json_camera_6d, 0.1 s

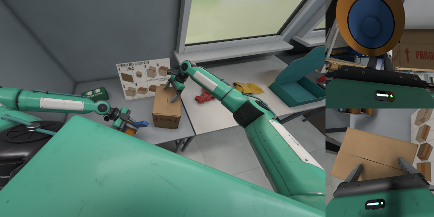R 39 -95 728, -50 63 59, -37 -77 52, 110. L -157 103 638, 68 53 51, 28 -83 49, 22. Base. Camera 1566, 0 -55 -83
{"right": {"position": [0.039, -0.095, 0.728], "rotation": [-0.785, -0.041, -0.618, -0.366, -0.775, 0.516], "gripper": 0.110}, "left": {"position": [-0.157, 0.103, 0.638], "rotation": [-0.683, 0.187, 0.706, 0.277, -0.829, 0.486], "gripper": 0.022}, "base": [0.000, 0.000, 0.000]}

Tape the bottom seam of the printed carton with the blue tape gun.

{"right": {"position": [0.040, -0.091, 0.734], "rotation": [-0.787, -0.034, -0.616, -0.366, -0.779, 0.510], "gripper": 0.109}, "left": {"position": [-0.101, 0.094, 0.612], "rotation": [-0.616, 0.331, 0.715, 0.179, -0.825, 0.536], "gripper": 0.000}, "base": [0.000, 0.000, 0.000]}
